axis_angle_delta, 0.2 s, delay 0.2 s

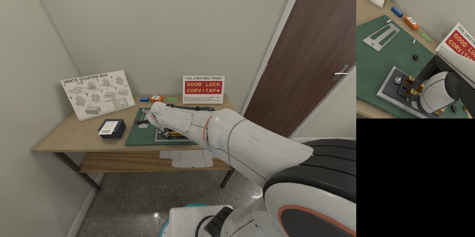R 529 198 64, 6 -6 -100, 100 -8 6, 3, tips 22 48 176, 23 81 178, 10 64 89, -14 60 80, -31 60 72. Base. Head -3 40. Camera 26 153 590, 77 -3 -64, -4 -100 0

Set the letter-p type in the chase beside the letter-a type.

position: 0.0 0.0 -0.1; rotation: 1.00 0.06 -0.01 0.2; gripper: 0.6; thumb: 0.0 -0.2 0.0; index: -0.1 0.3 0.0; middle: 0.0 0.0 0.0; ring: -0.1 0.0 0.1; little: 0.1 0.0 0.0
base: 0.0 0.0 0.0
